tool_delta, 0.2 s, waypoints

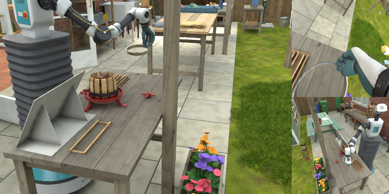R -10 481 2001, -14 96 -23, 51 27 82, 0, tips 16 39 124, 23 53 125, 4 53 125, -12 46 120, -28 51 109. Base. Camera 1509, 0 40 92, 100 1 0

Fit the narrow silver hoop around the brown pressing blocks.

R500498498501500500500t500528486i497484492m500491496r501497499l500500500 B472527423
